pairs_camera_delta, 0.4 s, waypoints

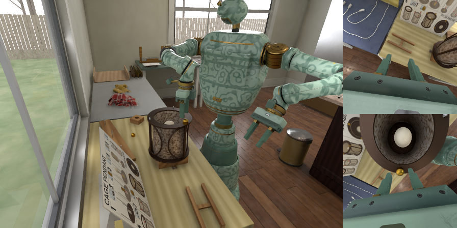R 58 -6 885, -2 89 45, 38 -41 83, 45. L 310 100 733, -56 82 8, -48 -40 78, 47. Base. Camera 698, 2 -89 -45

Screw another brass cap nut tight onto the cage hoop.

R: position x=-34 y=-21 z=+22 rotation rx=+0.4 ry=-22.8 rz=-11.5 | L: position x=+0 y=+0 z=+0 | base forward=+0 left=+0 turn_left=+0.0
